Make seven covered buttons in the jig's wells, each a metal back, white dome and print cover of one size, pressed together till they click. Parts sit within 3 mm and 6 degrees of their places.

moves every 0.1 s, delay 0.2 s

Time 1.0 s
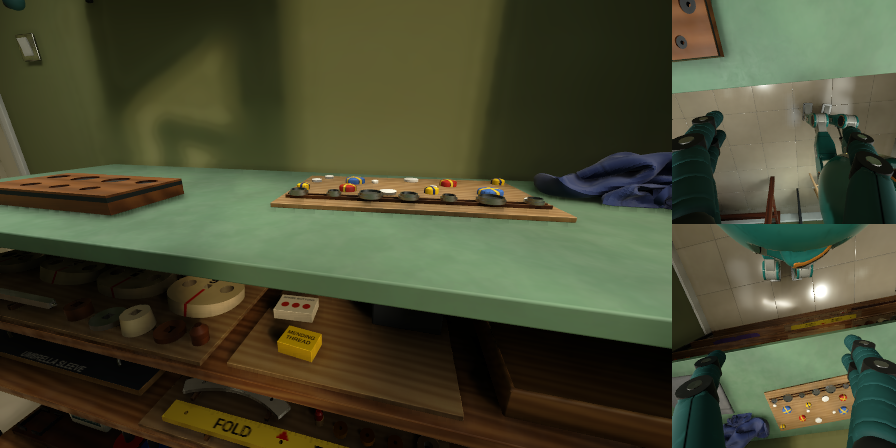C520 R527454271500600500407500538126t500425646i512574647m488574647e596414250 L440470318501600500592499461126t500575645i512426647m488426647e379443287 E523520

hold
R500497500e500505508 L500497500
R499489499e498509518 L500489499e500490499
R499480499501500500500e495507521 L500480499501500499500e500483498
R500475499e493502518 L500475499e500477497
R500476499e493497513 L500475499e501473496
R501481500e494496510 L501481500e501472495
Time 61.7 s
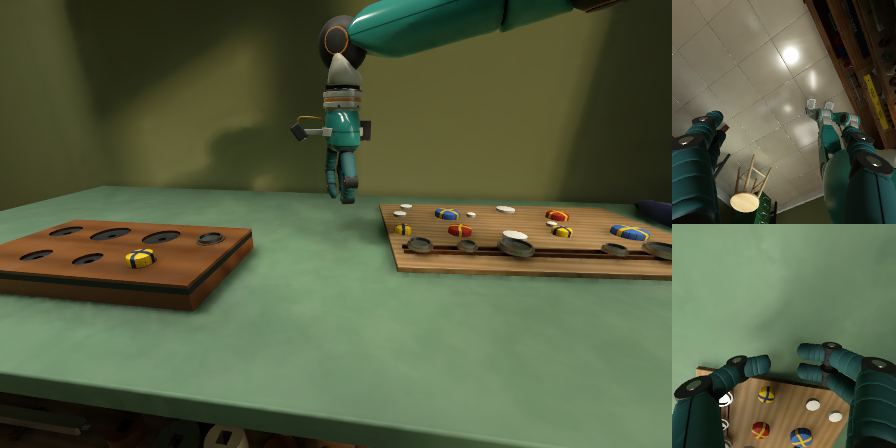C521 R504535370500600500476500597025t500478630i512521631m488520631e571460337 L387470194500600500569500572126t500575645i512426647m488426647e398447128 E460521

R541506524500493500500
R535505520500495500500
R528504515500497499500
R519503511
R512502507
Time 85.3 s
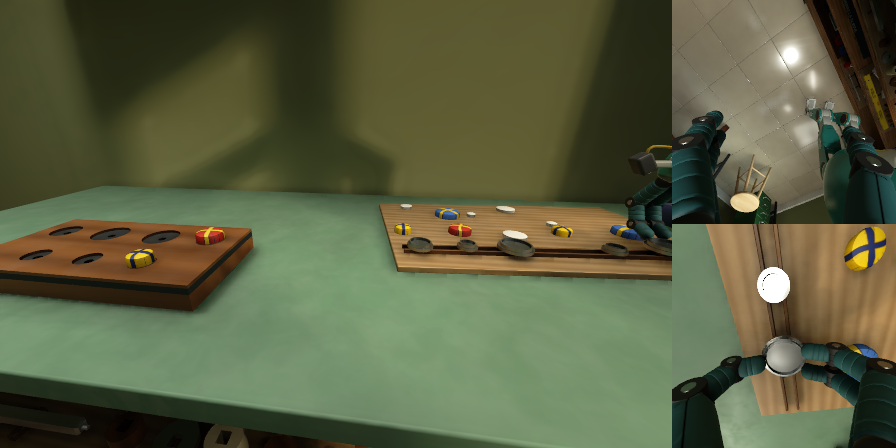C521 R614541339500600500514500599034t500473629i512524630m488524630e614430284 L387470194500600500569500572126t500575645i512426647m488426647e398447128 E460521

R455490504e496496504
R449495505
R446498505
R446500504
R446501504
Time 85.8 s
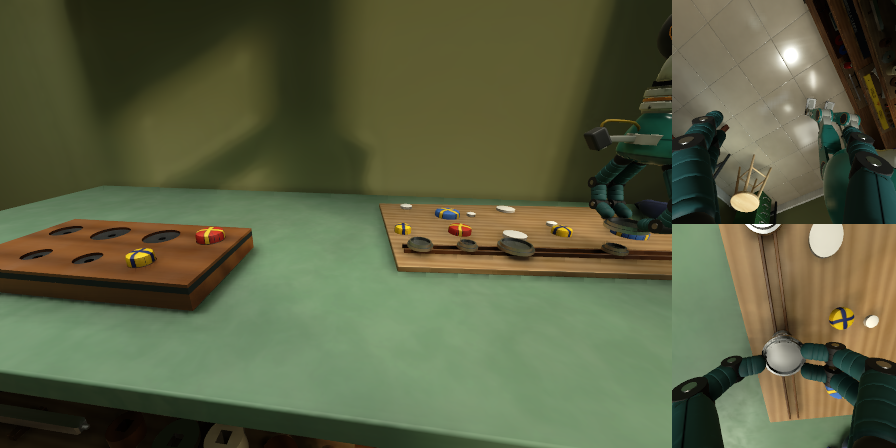C521 R593535341500600500514500599034t500473630i512524631m488524631e611428287 L387470194500600500569500572126t500575645i512426647m488426647e398447128 E460521

R446501504
R446500503
R446500503
R446500503501501501500
R446500503
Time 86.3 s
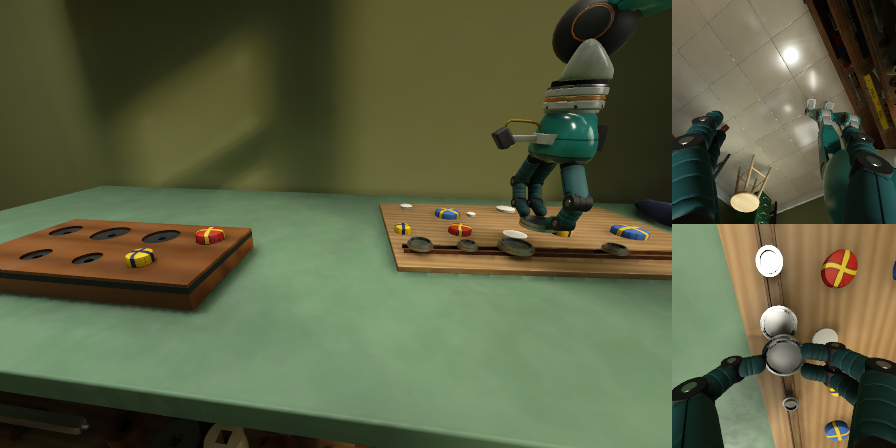C521 R564535342501600500514500599034t500473630i512524631m488524631e606433302 L387470194500600500569500572126t500575645i512426647m488426647e398447128 E460521

R446500502
R446500501
R446500501
R446499501
R446498501e466522531
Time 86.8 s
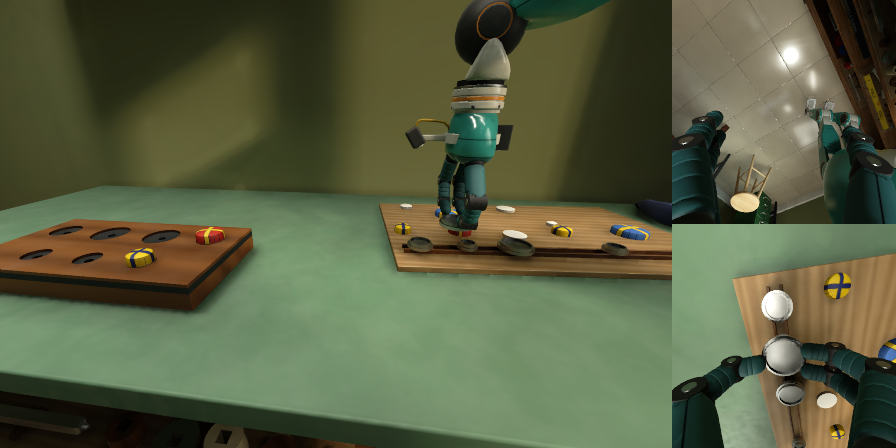C521 R534535343500600500515500599034t500473630i512524631m488524631e596446320 L387470194500600500569500572126t500575645i512426647m488426647e398447128 E460521

R446495500
R446493500
R447492500
R448491499
R447492499
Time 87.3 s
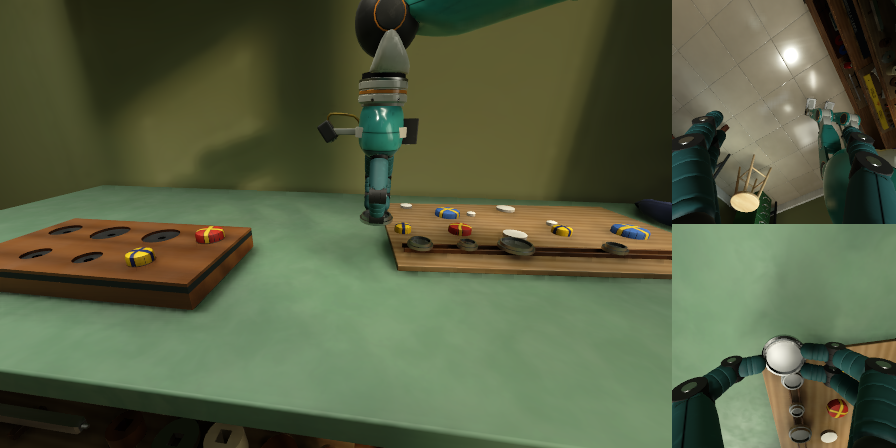C521 R505532344500600500515500599034t500473630i512524631m488524631e575457336 L387470194500600500569500572126t500575645i512426647m488426647e398447128 E460521

R447494499
R446496498
R446498498500500501500
R447499498e448506501
R447500498e448504497
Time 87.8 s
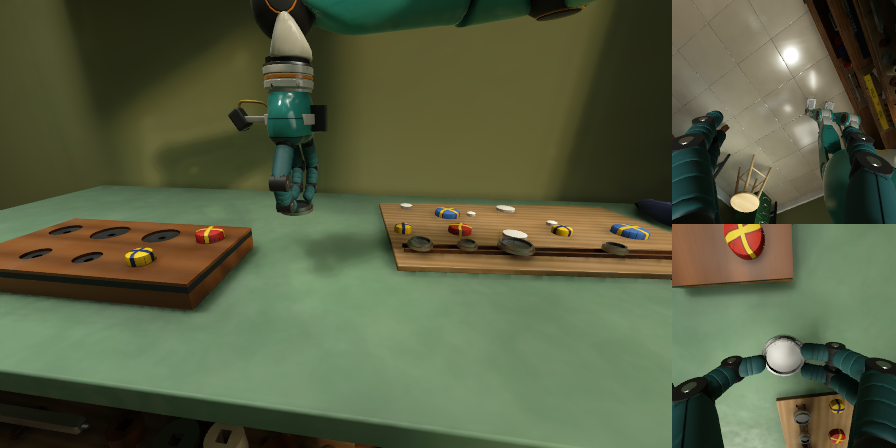C521 R476529343500600500515500599034t500473630i512524631m488524631e548464342 L387470194500600500569500572126t500575645i512426647m488426647e398447128 E460521

R448502497
R451506496
R457506497
R465506498
R476504499
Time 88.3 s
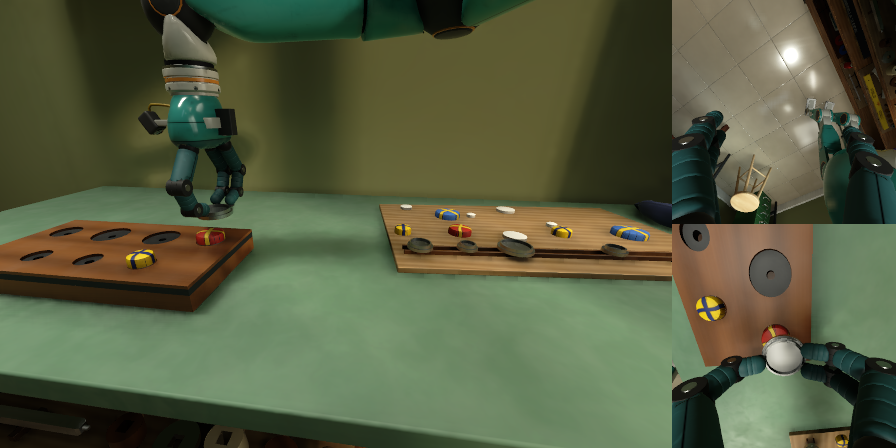C521 R448531342500600500515500599034t500473630i512524631m488524631e521468338 L387471194500600500569500572126t500575645i512426647m488426647e398447128 E460521

R485503499
hold
R498501500
hold
hold
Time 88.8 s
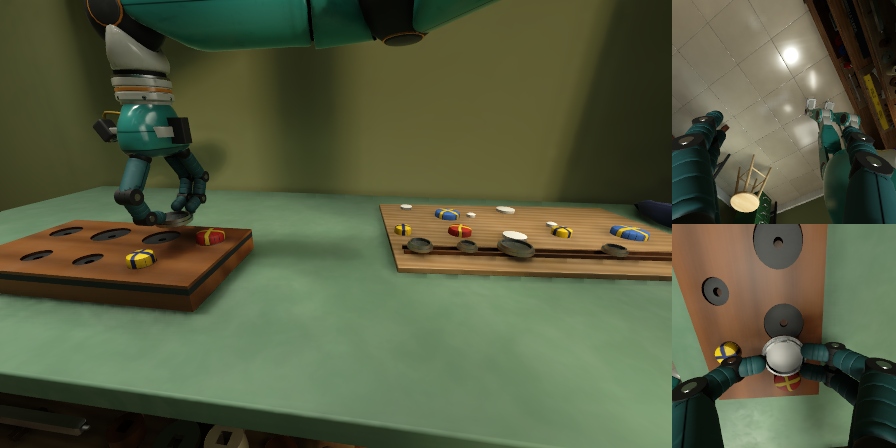C521 R439533342500600500515500599034t500473630i512524631m488524631e514469335 L387471194500600500569500572126t500575645i512426647m488426647e398447128 E460521

hold
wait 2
R494503501
R487507502
R484509502
R486510502
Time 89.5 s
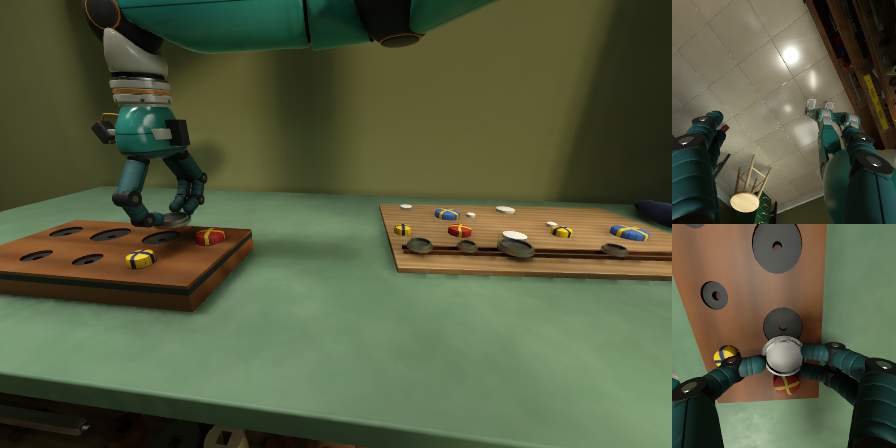C521 R436534342500600500515500599034t500473630i512524631m488524631e511470334 L387471194500600500569500572126t500575645i512426647m488426647e398447128 E460521

R491509501500500500500
R496508501
R499506501
R500505500
R500505500
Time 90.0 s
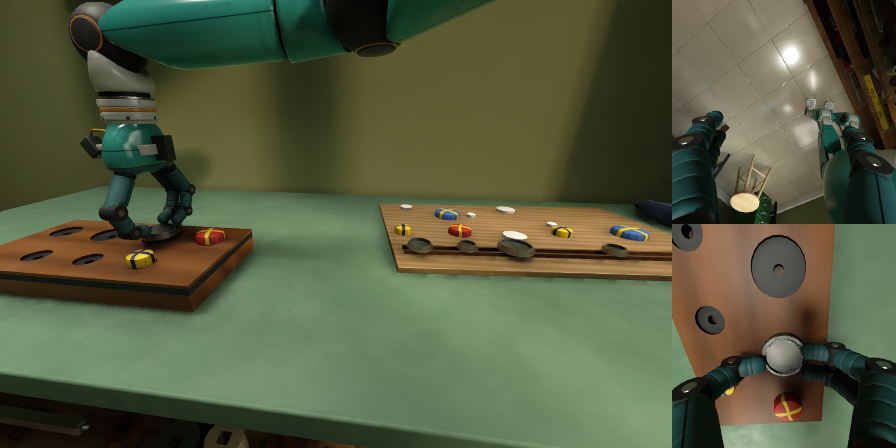C521 R432539343500600500515500599034t500473630i512524631m488524631e506473331 L387471194500600500569500572126t500575645i512426647m488426647e398447128 E460521

R500504500t500505498i500496499m500496499
R500502500t500502500i500499500m500499500
Rt500499500i500501500m500501500
Rt500497500i500502500m500502500
R500500500t500496500i500504500m500504500
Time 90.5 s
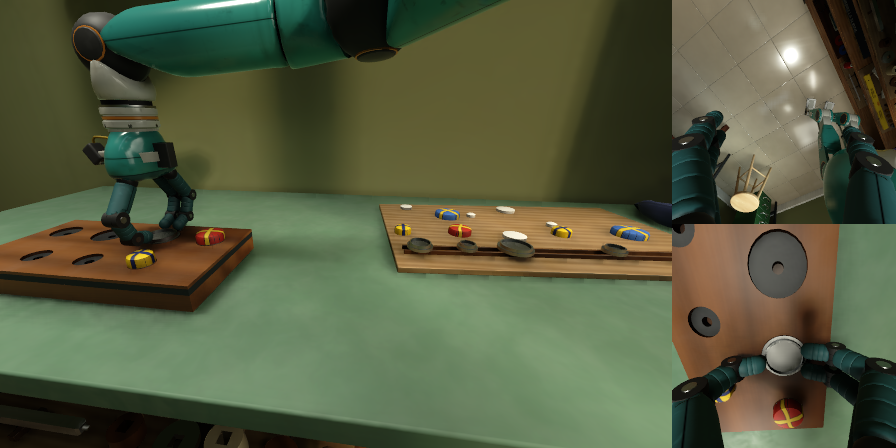C521 R432540343500600500514500599034t500474630i512524631m488524631e506474331 L387471194500600500569500572126t500575645i512426647m488426647e398447128 E460521

hold
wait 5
Ri500500499m500500499
hold
Rt500501500
Rt500501500
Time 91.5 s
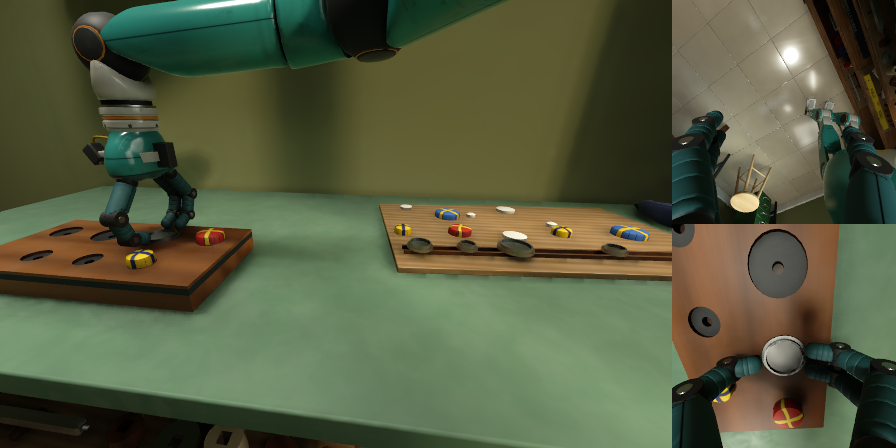C521 R432540343500600500515500599041t500470630i512528630m488528630e506474331 L387471194500600500569500572126t500575645i512426647m488426647e398447128 E460521

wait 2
R501494500
R503488501
R512483504t500503499i500498500m500498500e512487509
R524482507t500503500
R538485513t500502500i500499500
R547490516i500499500
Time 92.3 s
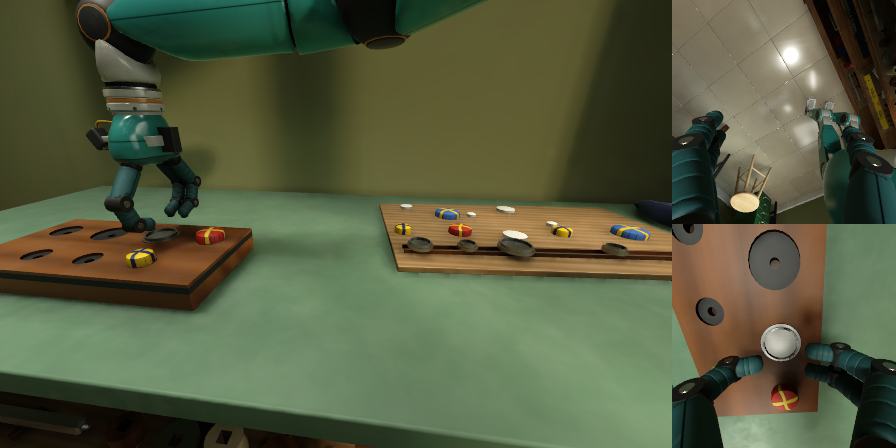C521 R437534344500600500515500599038t500472629i512527630m488527630e512469335 L387471194500600500569500572126t500575645i512426647m488426647e398447128 E460521

R553497517t500501500i500499500m500499500
R554500517t500499500i500500501m500500501
R554500518t500501499i500498500m500498500e550493507
R554500518t500499500i500499500m500499500e549491503
R554501517t500501500e548492500
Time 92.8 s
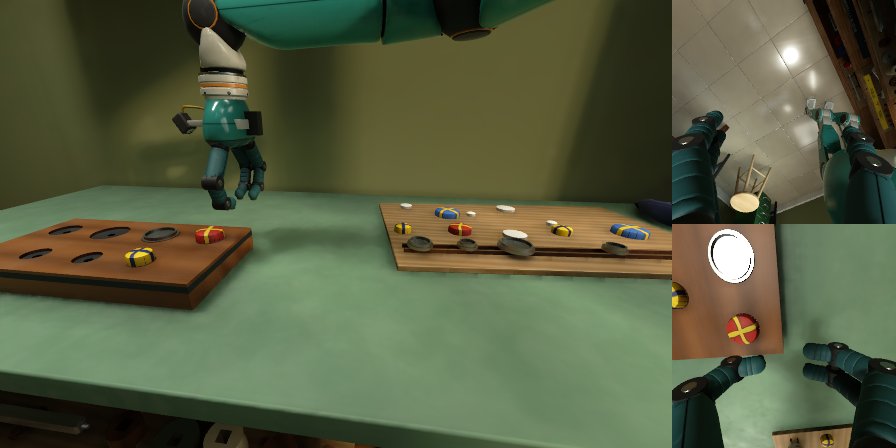C521 R465531353499600500515500599036t500473629i512526631m488526631e539466342 L387470194500600500569500572126t500575645i512426647m488426647e398447128 E460521

R554503517t500500501e547493497
R554505517m500501500e546494494
R553506517e541492492
R553509517
R554509518500500499500
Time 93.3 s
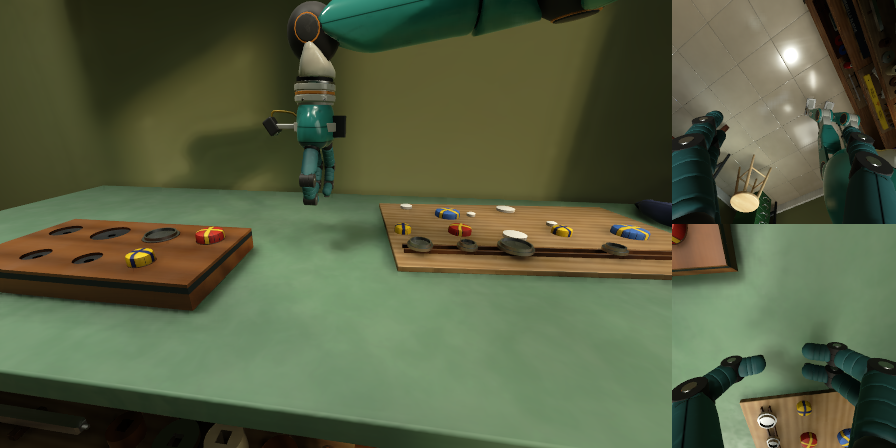C521 R494533362499600500515500599035t500473630i512525630m488526631e565462339 L387470194500600500569500572126t500575645i512426647m488426647e398447128 E460521

R554508517
R553506517
R554504518
R554502518
R554500517
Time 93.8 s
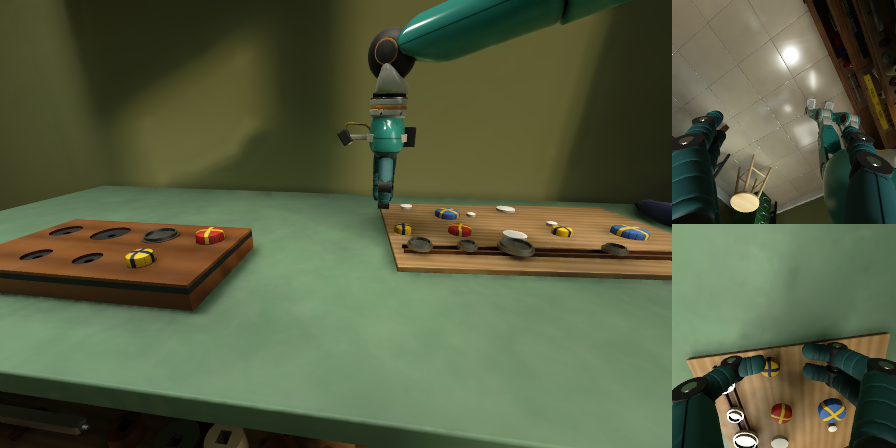C521 R523537372500600500515500599036t500473630i512525630m488526631e583457332 L387470194500600500569500572126t500575645i512426647m488426647e398447128 E460521

R554500517
R554499517
R554499517
R554500517
R554501517
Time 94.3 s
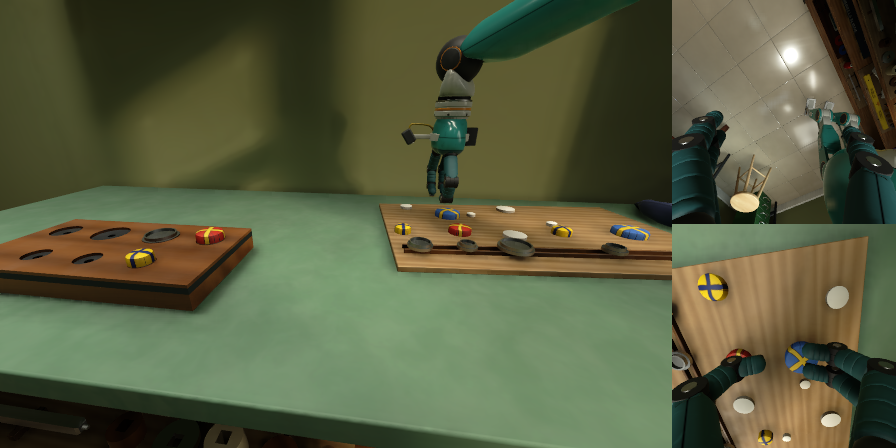C521 R553537381500600500515500599036t500473630i512525630m488526631e593451324 L387470194500600500569500572126t500575645i512426647m488426647e398447128 E460521

R553501517
R551502516
R545503514
R537505512
R525504508
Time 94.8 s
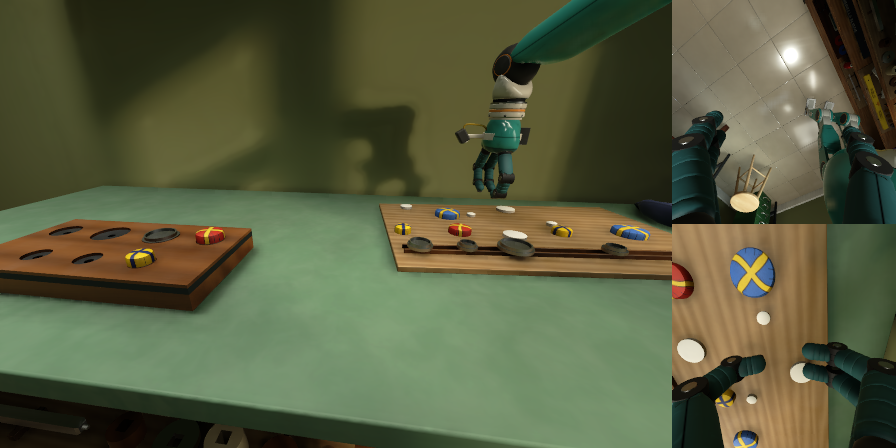C521 R581538390500600500515500599036t500473630i512525630m488526631e596451322 L387470194500600500569500572126t500575645i512426647m488426647e398447128 E460521

R515503505
R508501503
hold
hold
hold
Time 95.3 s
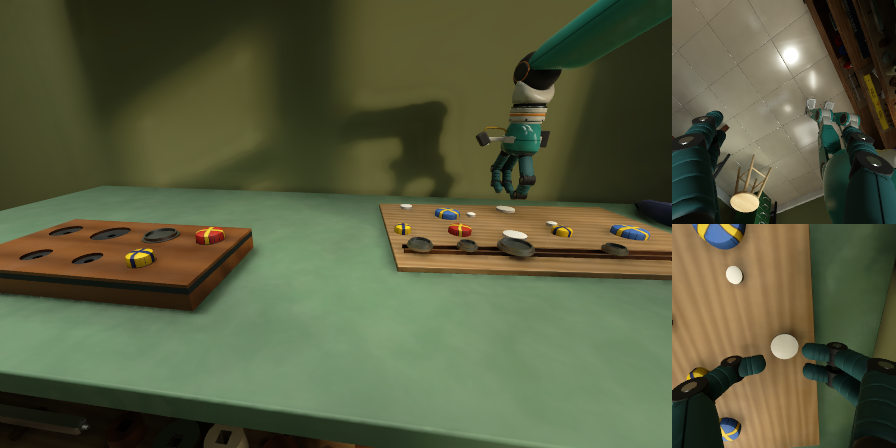C521 R589539393500600500515500599036t500473630i512525630m488526631e595453323 L387470194500600500569500572126t500575645i512426647m488426647e398447128 E460521

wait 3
R500506500
R500513500
R500516500
R500515500
R501511500
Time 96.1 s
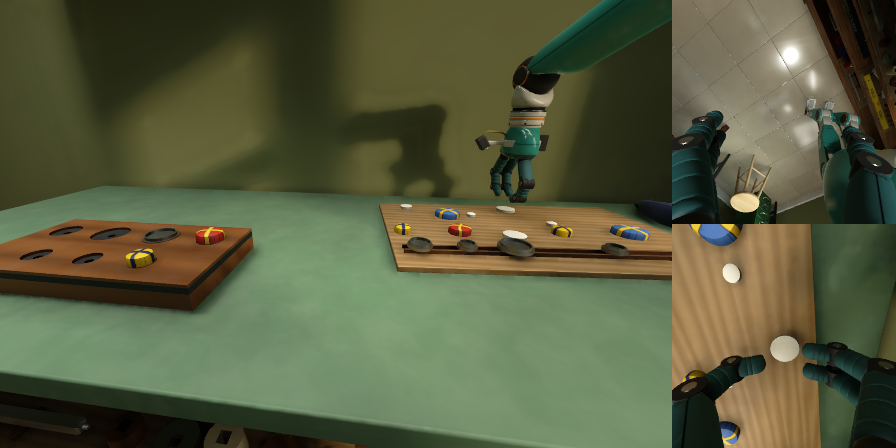C521 R589543393500600500515500599036t500473630i512525630m488526631e595455324 L387470194500600500569500572126t500575645i512426647m488426647e398447128 E460521

R501508500t500504500i500496500m500496500
R500505500t500505500i500495500m500495500
Ri500495500m500495500e497498502
Rt500503500i500495500m500495500
Rt500499499i500499500m500499500
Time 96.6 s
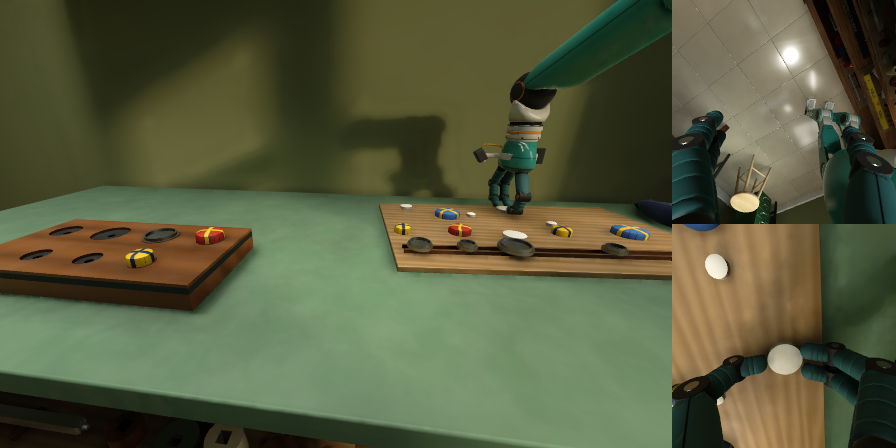C521 R589547392500600500515500599029t500477630i512522630m488523631e594457325 L387470194500600500569500572126t500575645i512426647m488426647e398447128 E460521

Rt500501498i500498499m500499499
hold
R500500500t500504499i500497499m500497499
R500495500t500504499
R499488500i500496498
R491481497t500505498i500495498m500496499
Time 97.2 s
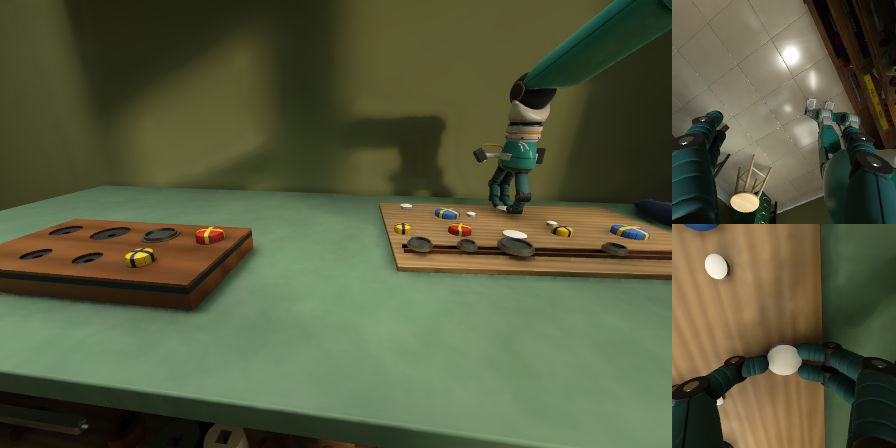C521 R589547392500600500515500599028t500477629i512521631m488521630e594456325 L387470194500600500569500572126t500575645i512426647m488426647e398447128 E460521

R481478493t500506498m500495498
R468482489
R456488485
R449494484t500504498i500496499m500497499
R448498483
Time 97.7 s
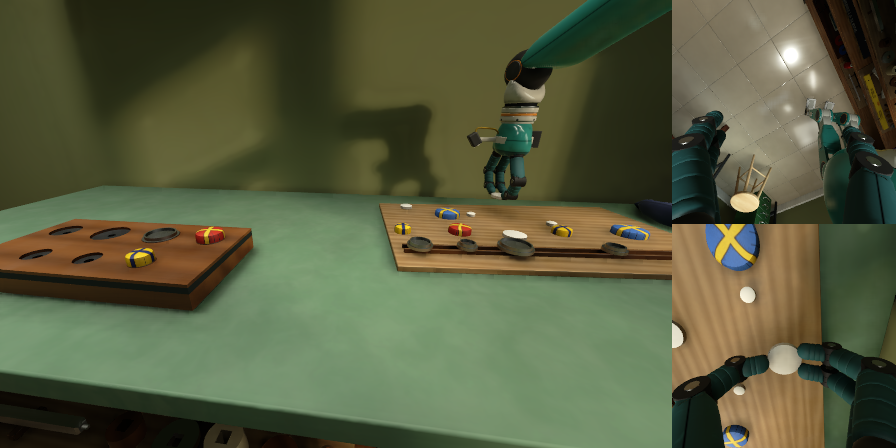C521 R578538389500600500515500599027t500477630i512521631m488521631e596450322 L387470194500600500569500572126t500575645i512426647m488426647e398447128 E460521

R447501482
R447501482i500496498
R446500483
R447501483
R447501482
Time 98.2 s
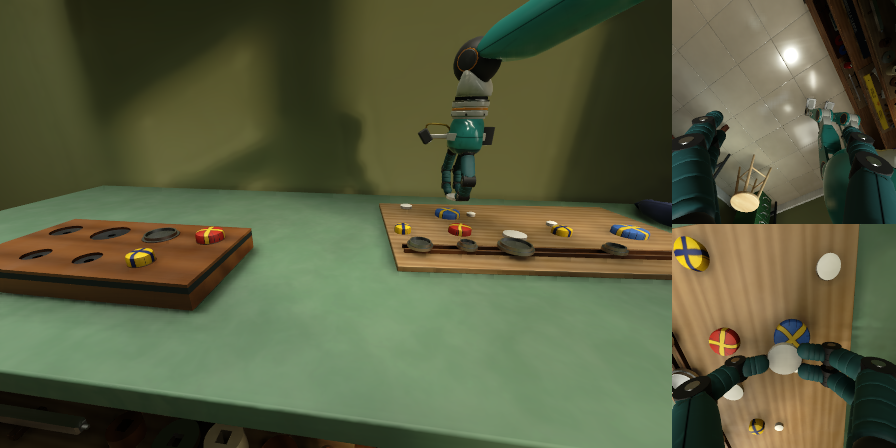C521 R550537379501600500515500599027t500477630i512521631m488521631e592452325 L387470194500600500569500572126t500575645i512426647m488426647e398447128 E460521

R447500482e478510515
R447499483e476509515
R447498483
R448496482
R448493482
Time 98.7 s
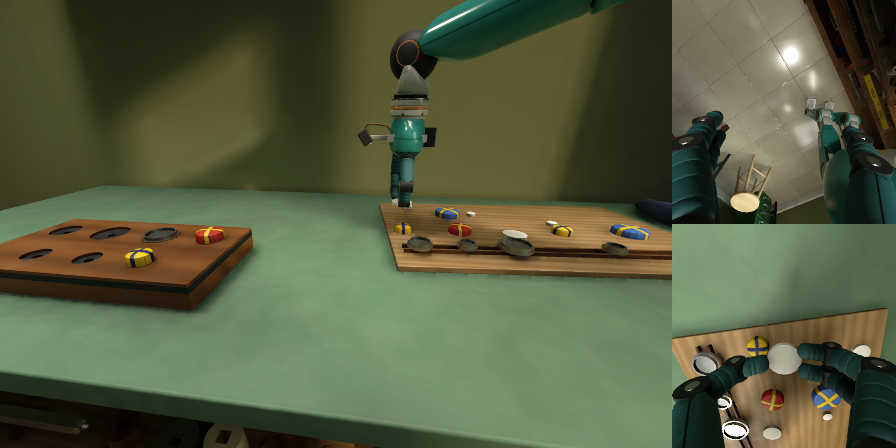C521 R521537370500600500515500599027t500477630i512521631m488521631e580457333 L387470194500600500569500572126t500575645i512426647m488426647e398447128 E460521

R448491482
R447491482
R447492483e460505510
R447493483
R448496482
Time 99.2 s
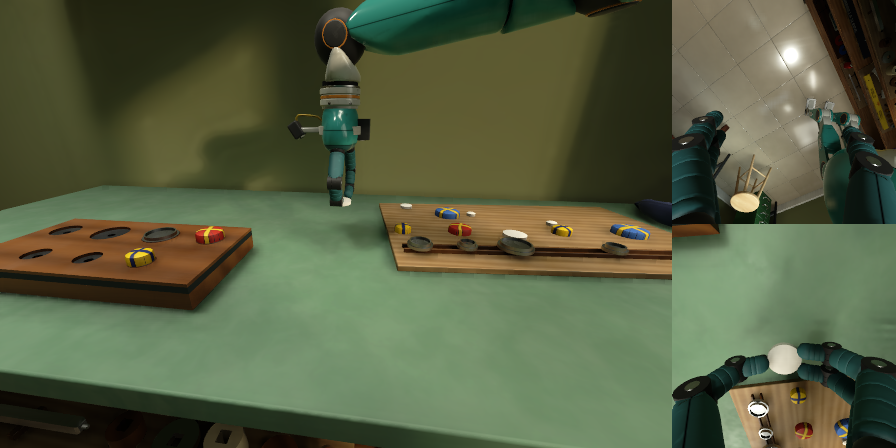C521 R492532360500600500515500599027t500477630i512521631m488521631e561463340 L387470194500600500569500572126t500575645i512426647m488426647e398447128 E460521

R447499482
R447499482500500501500
R447500482
R448501482e450504493
R450503483e451502490
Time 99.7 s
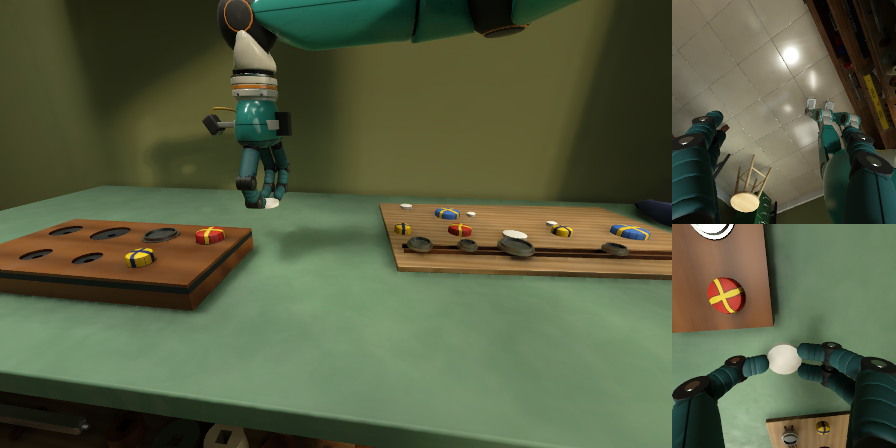C521 R464531351500600500515500599027t500477630i512521631m488521631e535467341 L387470194500600500569500572126t500575645i512426647m488426647e398447128 E460521

R457504485
R465505488
R475503492
R485502495
R493501497
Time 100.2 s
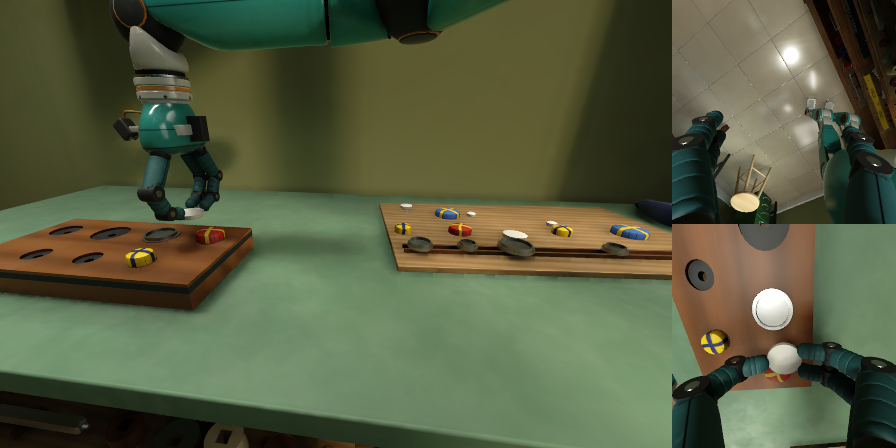C521 R440533343500600500514500599027t500477630i512521631m488521631e514469336 L387470194500600500569500572126t500575645i512426647m488426647e398447128 E460521

hold
hold
hold
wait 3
R494503501
R489506502
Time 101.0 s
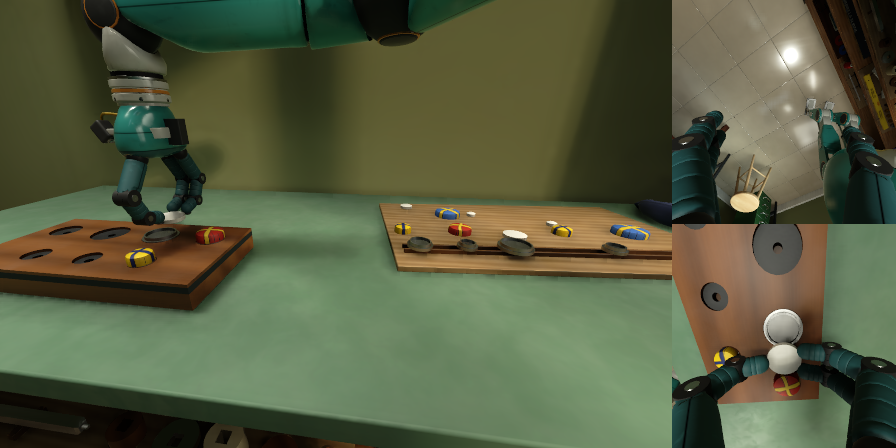C521 R438533342500600500515500599027t500477630i512521631m488521631e512469335 L387470194500600500569500572126t500575645i512426647m488426647e398447128 E460521

R487507501
R488507502
R492507502
R497507501
R499507500
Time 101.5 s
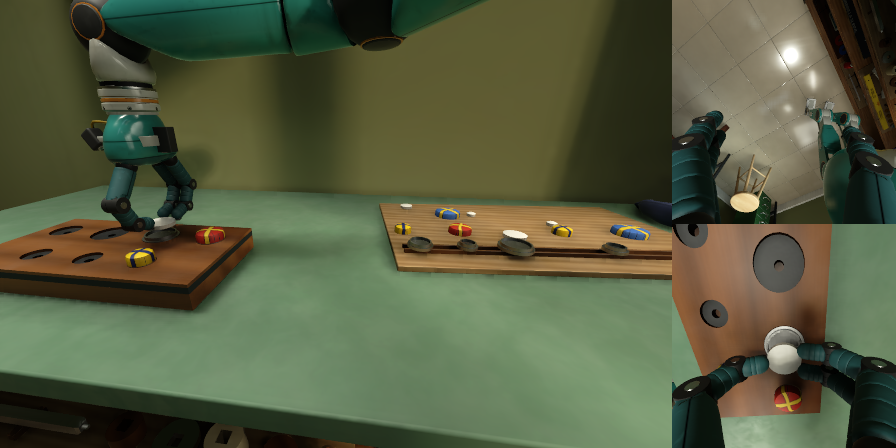C521 R432536343500600500515500599027t500477630i512521631m488521631e506472332 L387470194500600500569500572126t500575645i512426647m488426647e398447128 E460521

R500506500
R500504500
R500503500t500503499
Rt500501500i500499500m500499500
Rt500499500i500501500m500501500
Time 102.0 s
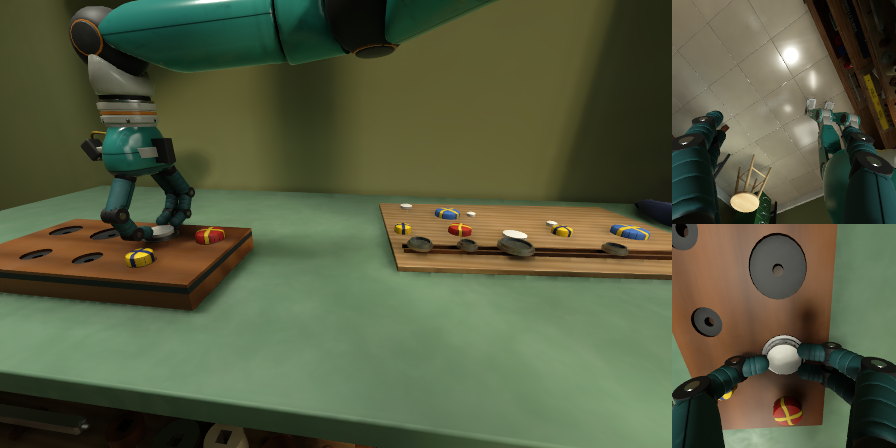C521 R432539343500600500514500599027t500477630i512521631m488521631e505473331 L387470194500600500569500572126t500575645i512426647m488426647e398447128 E460521

Rt500498500i500502500m500502500
Rt500496500i500504500m500504500
hold
hold
hold
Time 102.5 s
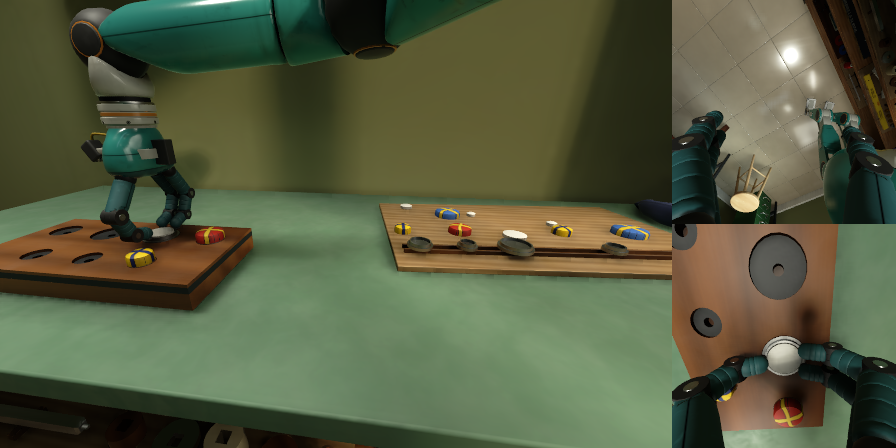C521 R432539343500600500514500599031t500475629i512523631m488523631e505473331 L387470194500600500569500572126t500575645i512426647m488426647e398447128 E460521

Rm500502500
R500499500
R501495500i500502501
R503489501t500501500
R512484501i500501500m500499500
R523482502t500497500i500504500m500504501
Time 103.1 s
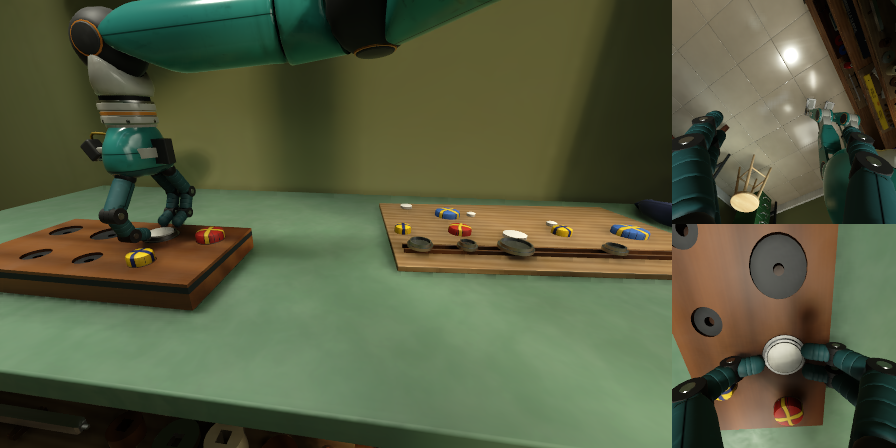C521 R432538343500600500515500599036t500472630i512525631m488526630e506472332 L387470194500600500569500572126t500575645i512426647m488426647e398447128 E460521

R537486504t500493500i500507500m500507501e537488517
R547492505
R552497505
R554499505
R554500505
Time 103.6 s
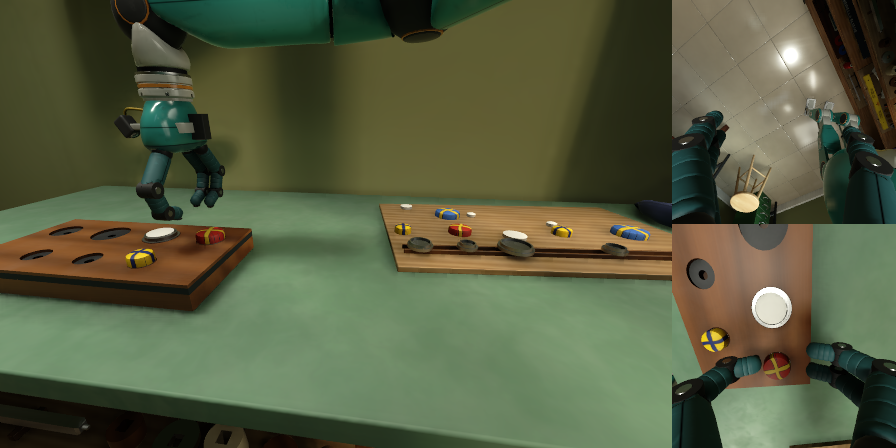C521 R450531345499600500514500599047t500467630i512531631m488531631e528467340 L387470194500600500569500572126t500575645i512426647m488426647e398447128 E460521

R554500505
R554500505e550489500
R554501505
R554504505
R553506506
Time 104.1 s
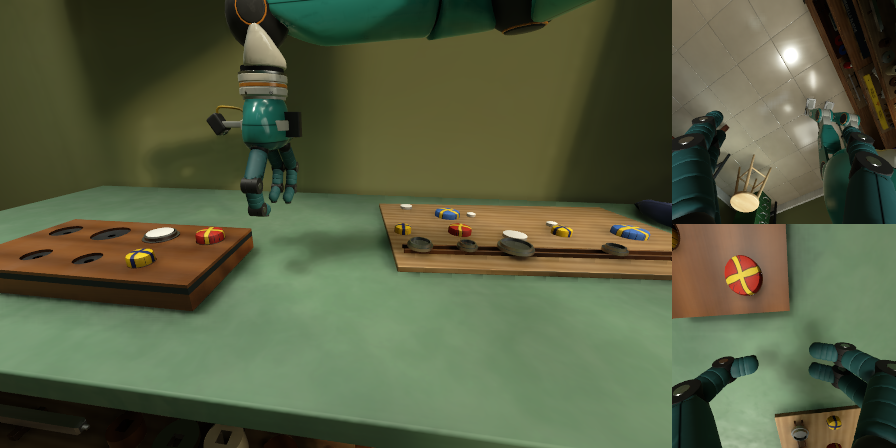C521 R479531347500600500515500599049t500466630i512532631m488532631e557463341 L387470194500600500569500572126t500575645i512426647m488426647e398447128 E460521

R554508505
R554509505500500499500
R554509505
R554508505
R554505505
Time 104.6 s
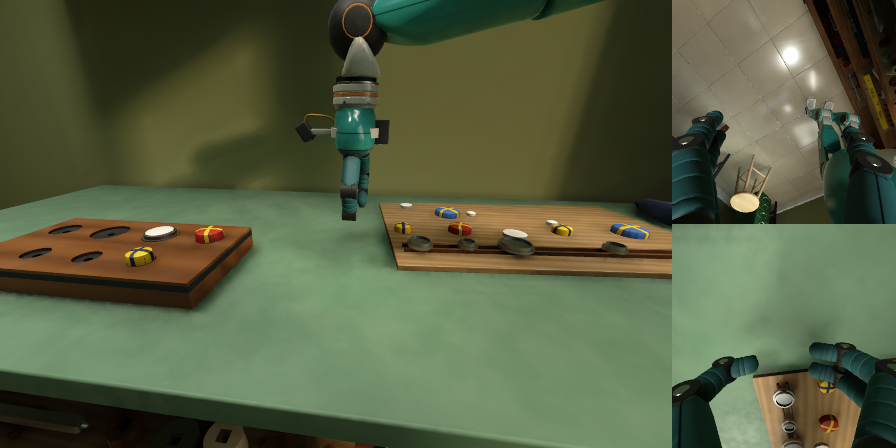C521 R509535350500600500515500599049t500466630i512532631m488532631e582456332 L387470194500600500569500572126t500575645i512426647m488426647e398447128 E460521

R554503505
R554501505
R554500505
R554500505
R554500505
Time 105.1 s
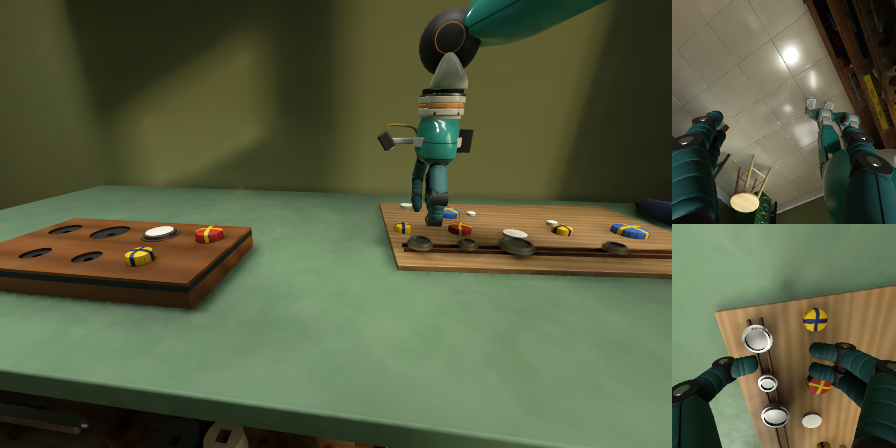C521 R538537352500600500515500599049t500466630i512532631m488532631e598444318 L387470194500600500569500572126t500575645i512426647m488426647e398447128 E460521

R555500505
R555499505e513486477
R554499505
R554500505
R555501504
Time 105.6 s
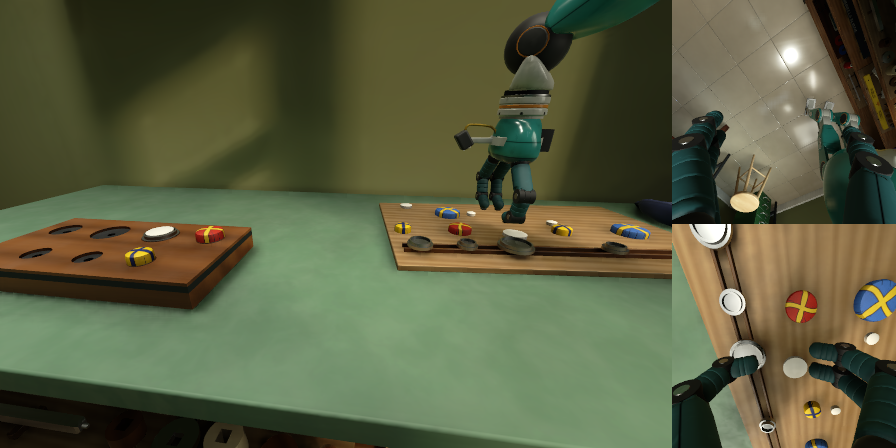C521 R567536355500600500515500599049t500466630i512532631m488532631e606435305 L387470194500600500569500572126t500575645i512426647m488426647e398446128 E460521

R554500505
R554500505
R554500504
R553501504
R550502504500499500500
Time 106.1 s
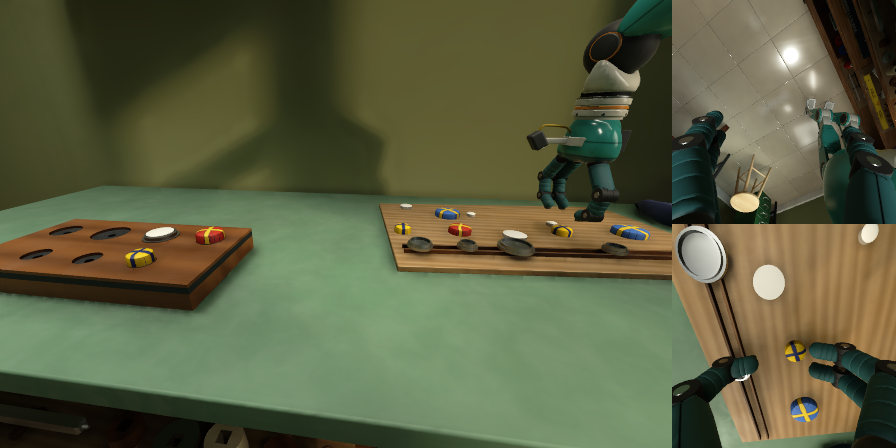C521 R597537357500600500515500599049t500466630i512532631m488532631e608432299 L387470194500600500569500572126t500575645i512426647m488426647e398447128 E460521

R543504504
R535504503
R525503503
R516502501500500499500
R507502501
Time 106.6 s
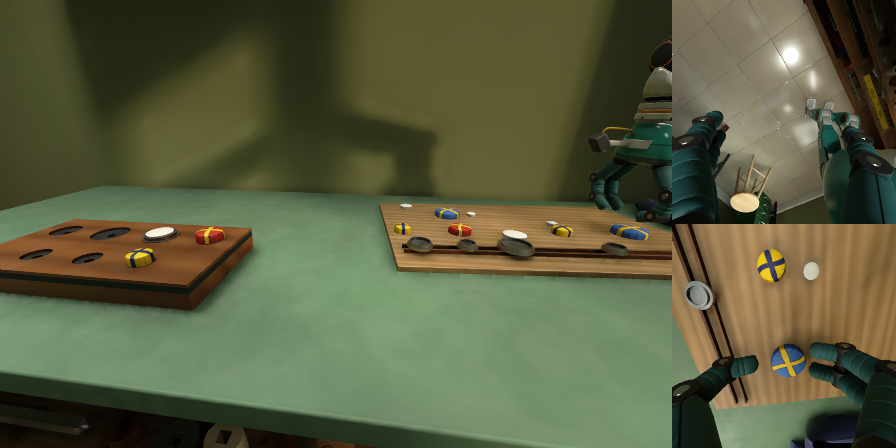C521 R620538359499600500515500599049t500466630i512532631m488532631e609436300 L387470194500600500569500572126t500575645i512426647m488426647e398447128 E460521

hold
R501500500
hold
hold
hold
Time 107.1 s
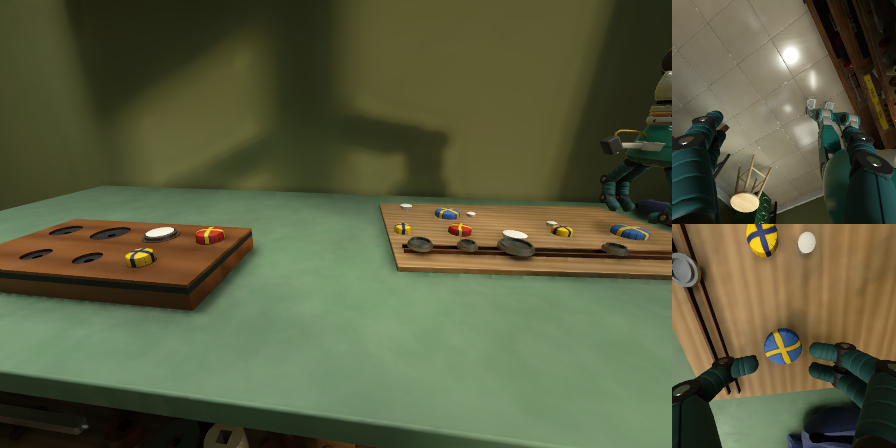C521 R623539360500600500514500599049t500466630i512532631m488532631e609436301 L387470194500600500569500572126t500575645i512426647m488426647e398447128 E460521

R500506499
R500512499
R500515499
R500514500
R500511499
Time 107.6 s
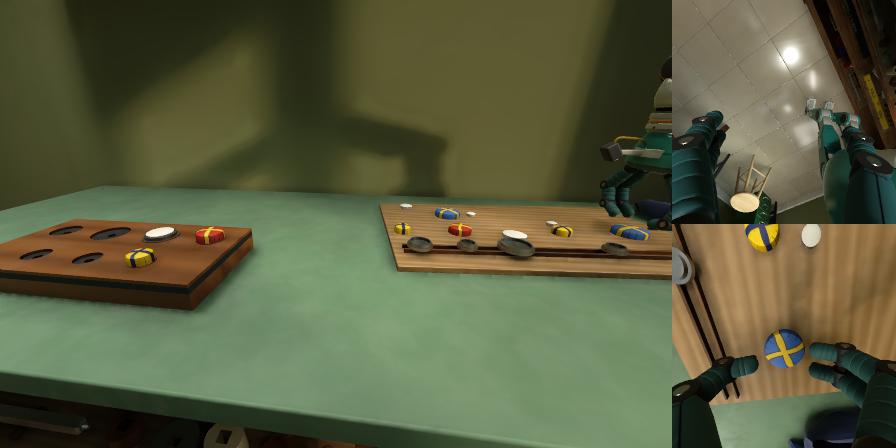C521 R624543359500600500515500599049t500466630i512532631m488532631e608438302 L387470194500600500569500572126t500575645i512426647m488426647e398447128 E460521

R500507500t500504499i500496499m500496499
R500504500t500505499i500495499m500495499
R499502500t500505500
Rt500507500i500495500m500495500
R500500500t500501500i500499500m500499500
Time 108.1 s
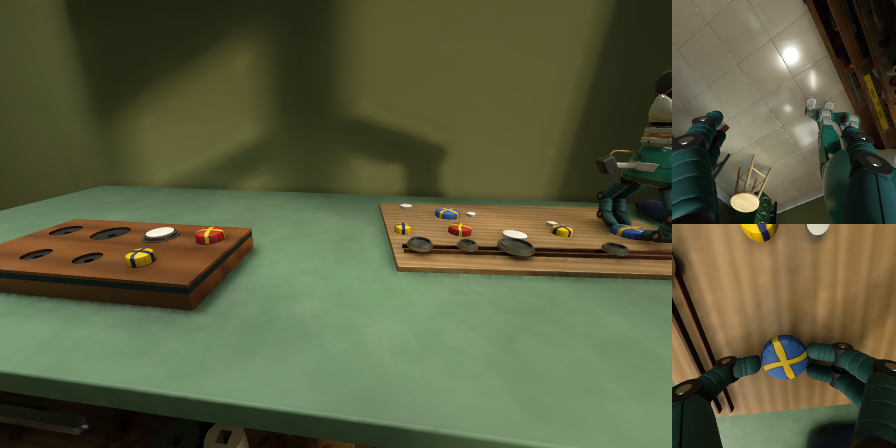C521 R624547359500600500515500599042t500470629i512529630m488529631e608439304 L387470194500600500569500572126t500575645i512426647m488426647e398447128 E460521

Rt500504499i500497499m500497499
hold
R500500500
R500495500
R499488500
R491482499i500497499
R479479497
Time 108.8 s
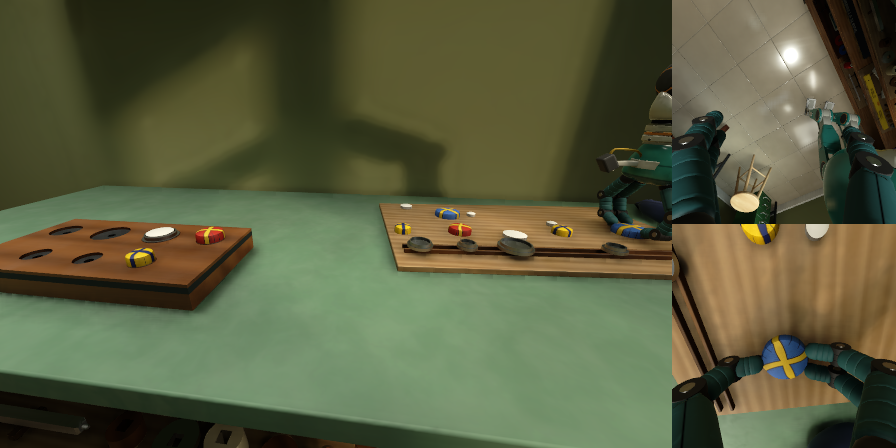C521 R623544359500600500514500599040t500471630i512528630m488528630e608438303 L387470194500600500569500572126t500575645i512426647m488426647e398447128 E460521

R464483496e503489487
R453489496t500505498i500496499m500497499
R446495496
R445499495t500506498i500495499m500496499
R444500495
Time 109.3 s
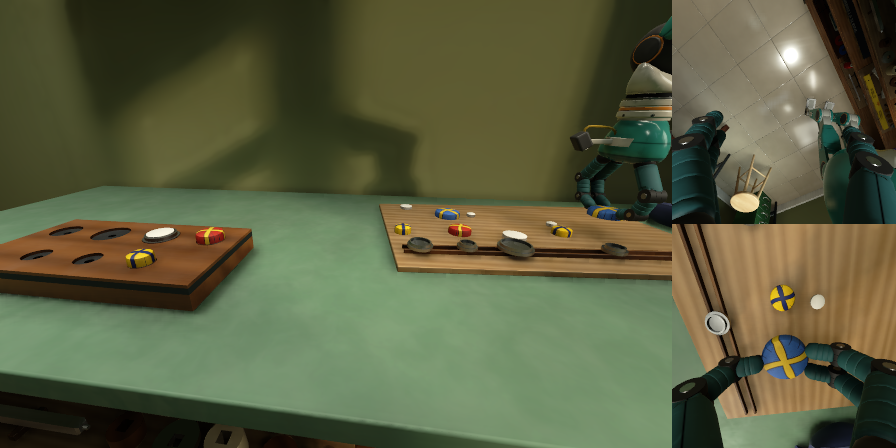C521 R603537357500600500514500599040t500471630i512528630m488528630e609433298 L387470194500600500569500572126t500575645i512426647m488426647e398447128 E460521

R444500495t500507497i500494498m500494498
R444501494
R444501495t500508497i500493498m500493498
R444500495
R444500495t500510496i500492497
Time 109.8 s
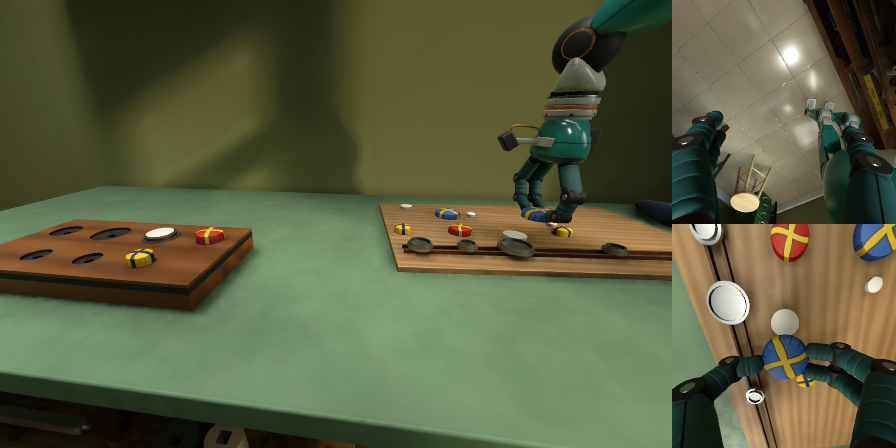C521 R573537354500600500514500599040t500471630i512528631m488528631e605434304 L387470194500600500569500572126t500575645i512426647m488426647e398447128 E460521

R444500495
R444500495t500511495i500491497m500492497
R444500495
R444501494t500512495i500490497m500491497
R445500495
